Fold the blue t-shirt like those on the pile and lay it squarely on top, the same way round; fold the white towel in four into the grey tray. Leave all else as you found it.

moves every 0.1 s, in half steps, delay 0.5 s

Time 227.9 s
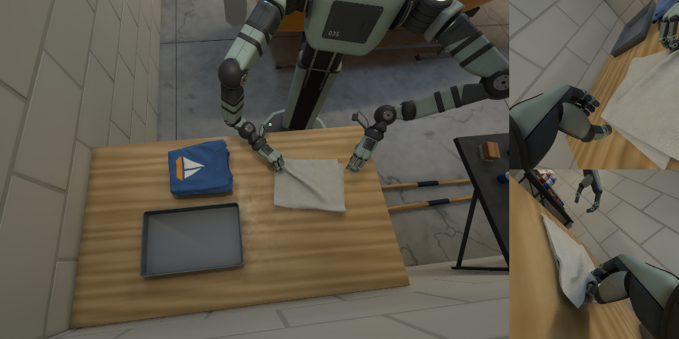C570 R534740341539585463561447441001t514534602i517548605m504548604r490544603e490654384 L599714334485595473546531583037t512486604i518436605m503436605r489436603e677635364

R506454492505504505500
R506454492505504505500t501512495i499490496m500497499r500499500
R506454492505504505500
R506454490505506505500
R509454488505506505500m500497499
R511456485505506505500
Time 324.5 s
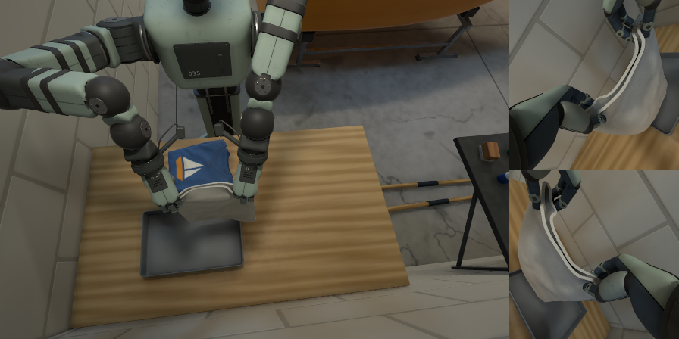C570 R457651283500600501538500407002t514535603i518550605m504550605r489546603e388599327 L498651288500600501518499598002t514468604i518453605m504452605r490457603e524561368

hold
hold
hold
L501498504
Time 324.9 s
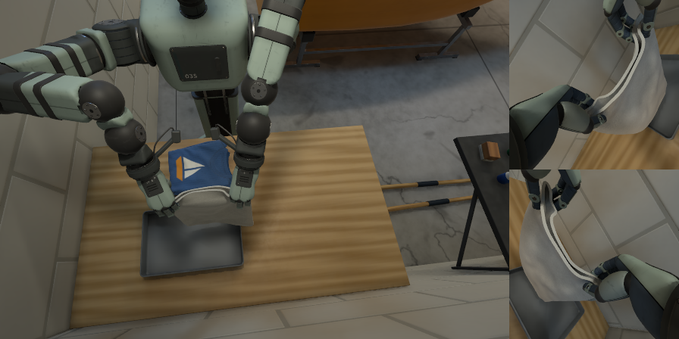C570 R456651282500600500538500407002t514535603i518550605m504550605r489546603e385599324 L497651286500600500518500598002t514468604i518453605m504452605r490457603e522561366

hold
hold
hold
hold
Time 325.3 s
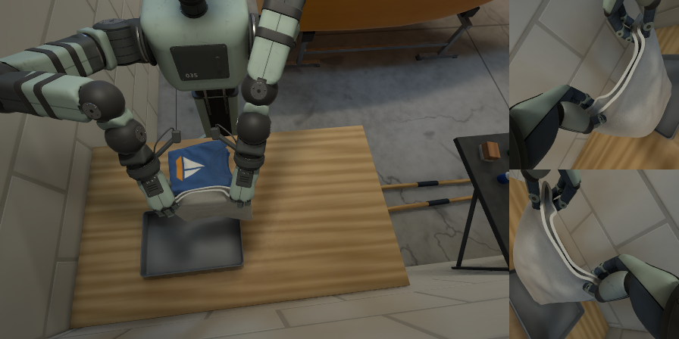C570 R455651282500600500538500407002t514535603i518550605m504550605r489546603e385599324 L497651286500600500518500598002t514468604i518453605m504452605r490457603e522561365

hold
hold
R501498504
hold
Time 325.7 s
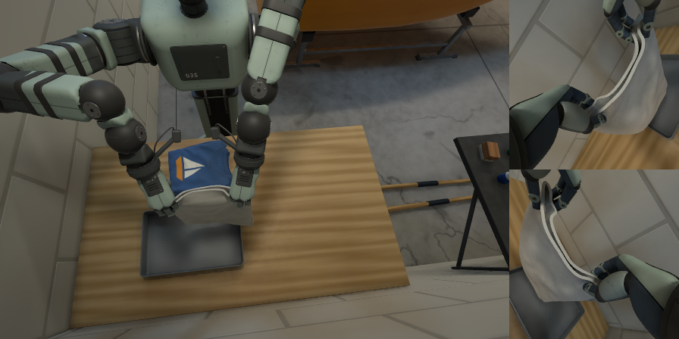C570 R456651282500600500538500407002t514535603i518550605m504550605r489546603e385599324 L497651287500600500518500598002t514468604i518453605m504452605r490457603e522561365

hold
hold
hold
hold
